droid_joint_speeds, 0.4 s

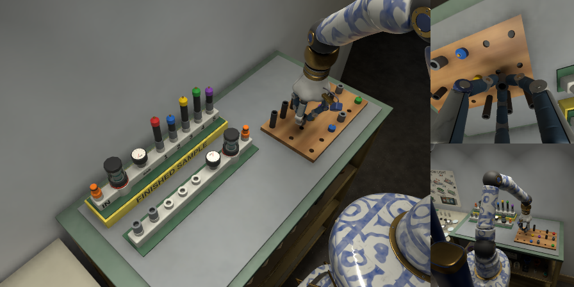R joints -14 26 -32 114 20 44 -76, 466 -93 77, 1 0 -100, 69 72 1, 15, tips 0 -16 146, 13 8 146, -14 8 146. Torso joints 525. Base. Camera 123 524 770, 48 -42 -77, -66 -75 -1

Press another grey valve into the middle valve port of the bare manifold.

[-0.47, -0.24, 0.08, 0.14, -0.19, 0.03, 0.45, 1.00, 0.000, 0.000, 0.000, 0.000, 0.000, 0.000, 0.000, 0.000, 0.000, 0.000, 0.000, 0.000, 0.000]
